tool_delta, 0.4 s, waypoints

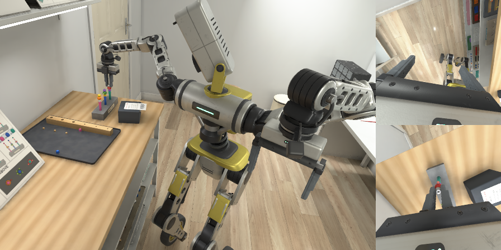R -387 609 1377, 0 100 0, 97 0 -23, 14. L 231 368 418, 0 100 0, -81 0 58, 110. Base. Camera 742, 5 52 85, 99 -10 0

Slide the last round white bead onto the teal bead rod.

R500500500500500500512 L500500500 B500500500
